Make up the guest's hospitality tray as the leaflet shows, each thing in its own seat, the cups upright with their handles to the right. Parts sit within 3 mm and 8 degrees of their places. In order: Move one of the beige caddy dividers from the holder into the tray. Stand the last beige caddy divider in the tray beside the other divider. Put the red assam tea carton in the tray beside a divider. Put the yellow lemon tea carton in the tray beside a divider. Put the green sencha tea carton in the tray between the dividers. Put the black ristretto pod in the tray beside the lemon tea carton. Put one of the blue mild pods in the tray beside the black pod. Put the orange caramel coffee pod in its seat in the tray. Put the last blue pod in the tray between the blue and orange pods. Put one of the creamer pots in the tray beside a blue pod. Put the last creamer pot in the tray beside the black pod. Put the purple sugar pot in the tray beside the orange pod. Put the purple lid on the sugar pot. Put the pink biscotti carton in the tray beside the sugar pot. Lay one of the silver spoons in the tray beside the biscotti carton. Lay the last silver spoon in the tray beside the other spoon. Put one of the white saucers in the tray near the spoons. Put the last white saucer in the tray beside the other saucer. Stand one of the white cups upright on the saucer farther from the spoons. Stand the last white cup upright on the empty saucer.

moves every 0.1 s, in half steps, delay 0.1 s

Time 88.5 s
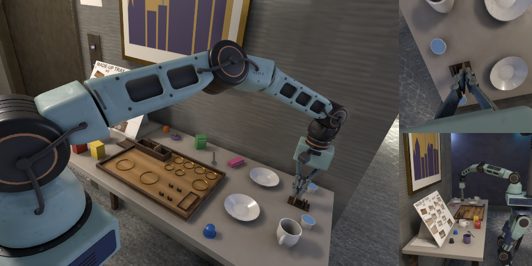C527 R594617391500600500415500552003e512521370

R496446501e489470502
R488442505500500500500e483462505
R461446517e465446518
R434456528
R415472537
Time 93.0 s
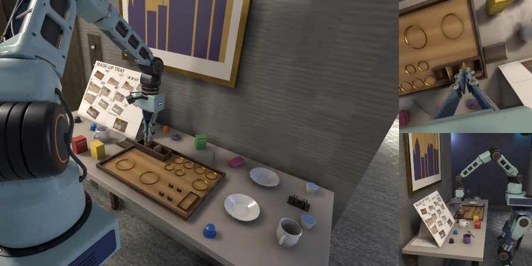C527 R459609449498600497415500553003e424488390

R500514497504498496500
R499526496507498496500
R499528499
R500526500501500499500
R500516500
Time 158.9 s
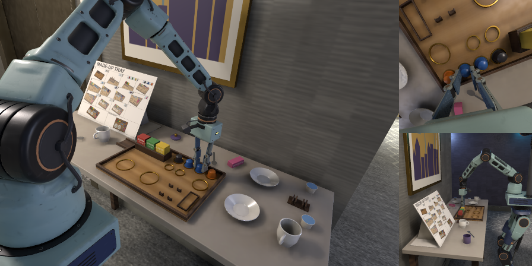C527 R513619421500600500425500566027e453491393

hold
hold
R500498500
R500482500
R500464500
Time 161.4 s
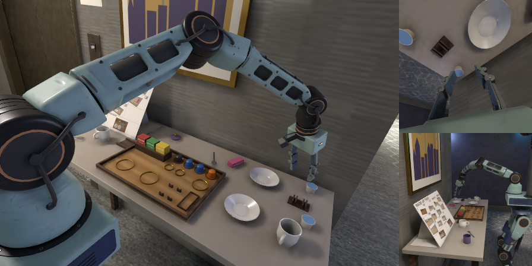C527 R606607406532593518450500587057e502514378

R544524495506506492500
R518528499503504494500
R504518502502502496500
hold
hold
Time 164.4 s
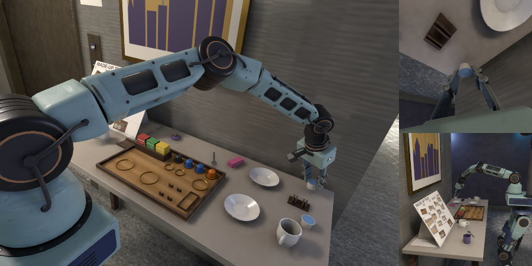C527 R613614405538591520454500589036e506520377

R427460506499506499500e433430534
R405474505500506500500e420428534
R395488506499504501500
R392496506499504501500
R393500508499506501500
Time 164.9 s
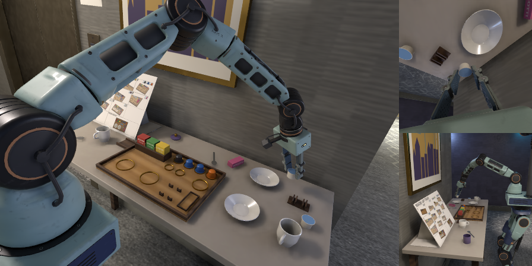C527 R590606407539590518458500591036e489501384

R393500508499506501500
R393502508500506503500e423460511
R391502508500506503500e423464508
R392502509499506501500
R393500508499506501500
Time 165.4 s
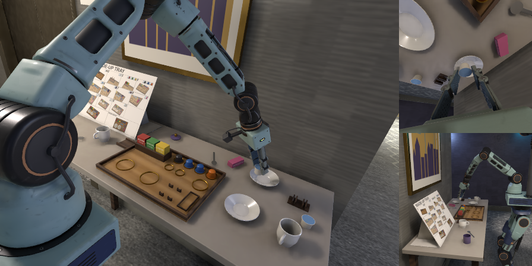C527 R561606410540590516463500593036e468488386

R395502506499506501500
R395502506499506501500
R392502509499504501500
R393500508499506501500e407492498
R395500506500506500500e401500498
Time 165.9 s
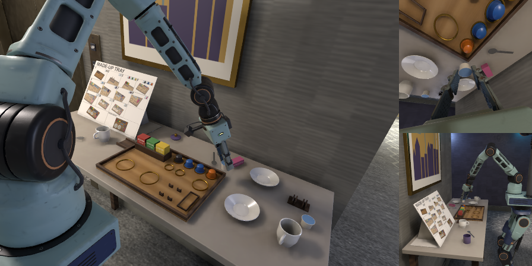C527 R531606412540590513468500595036e447480385

R395502506500506500500e398504495
R395506506499506501500e397512494
R398512506499504501500e398520492
R409520507500504500500
R425526506500504500500
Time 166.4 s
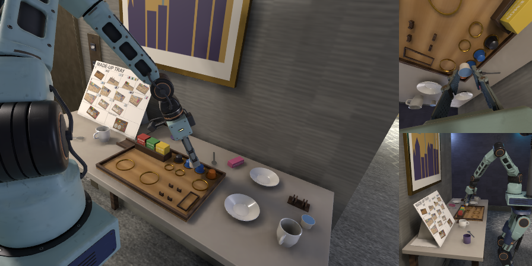C527 R503608414541591511473500596036e419481383

R452530503
R474528502500502503500
R490516501
hold
R499500501
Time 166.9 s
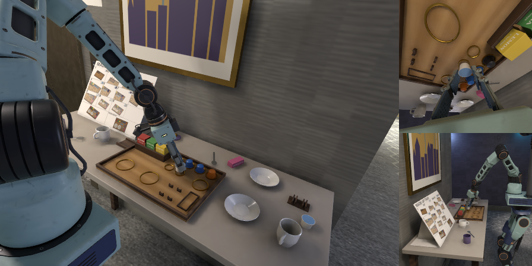C527 R493614415541591510475500597036e409486383

hold
R500502500
R501508499500502500500
R504516499500506500500
R503514500499518499500
R500508500499530499500
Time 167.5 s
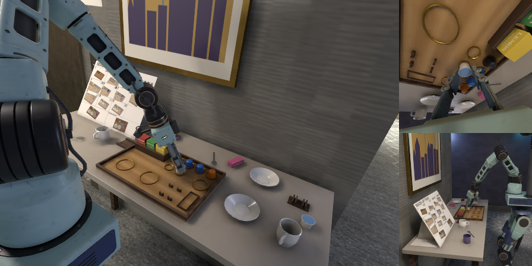C527 R494616415541591509479500598036e410487385

R499506501500536497500
R501506501501536499500
R501504501500522500500
hold
hold
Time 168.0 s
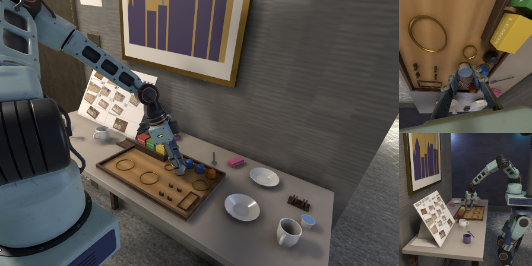C527 R494617415542591497505501600036e397503389

R500502500500500500510
R500502500500500500509
hold
hold
R500496500
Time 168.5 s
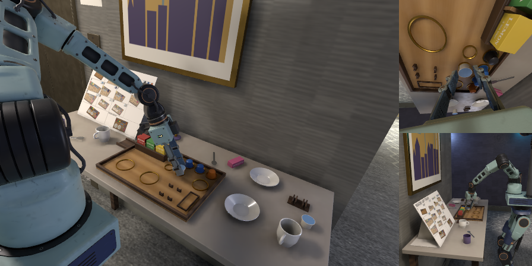C527 R494618415543590498505500600046e397504389

R500482500
R501466499500500500512
R509454495500498503500
R519452491e516466488
R549466477500496506500e551460502
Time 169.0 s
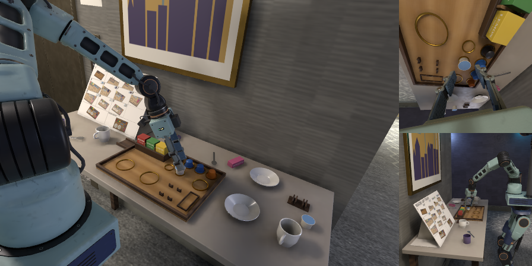C527 R495610414541591498504500600058e397499386

R574486465500492508500e590452516
R590496459499490511500e617450518
R593500456501492513500e623460513
R593500456501492510500
R591500458501490510500
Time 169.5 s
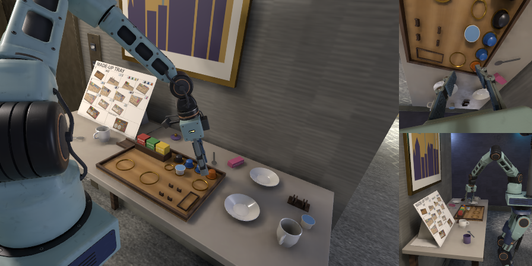C527 R516607404533594501497500600058e421487389

R594498458499490511500
R594498458498492510500e605502502
R591500458498492510500e598510500
R591500455498492510500e599516496
R591500455498492510500e595520492
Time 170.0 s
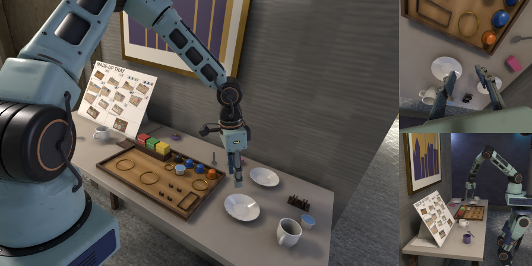C527 R542607392523597502488501599058e452485389

R591500458498490510500e594526487
R591500458498490510500e594532485
R593500456498492510500e593536480
R594498455500492508500e593540475
R591500458500492508500e591544469
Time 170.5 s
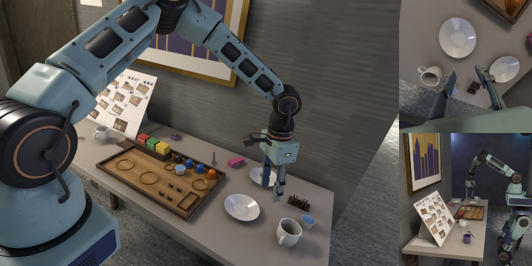C527 R567607379512599501480501598058e479494385

R590500456498492510500e589550465
R590502456498492510500e588556457
R578510464498492507500
R561520472498492504500
R539526483498494504500
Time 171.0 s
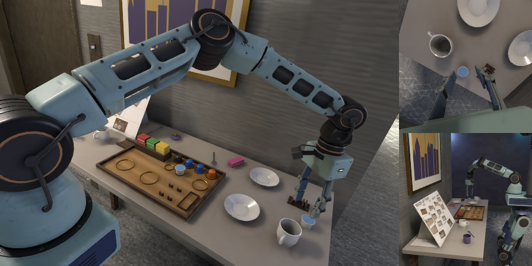C527 R590608368502600500472501596058e503508374

R520528492
R509516498
hold
R500500500
R499500501500500500500
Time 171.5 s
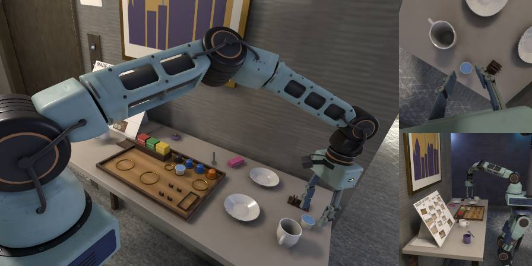C527 R594613366501600500470501595058e510515370

hold
R499502501
R497512503
R496524504
R497530503
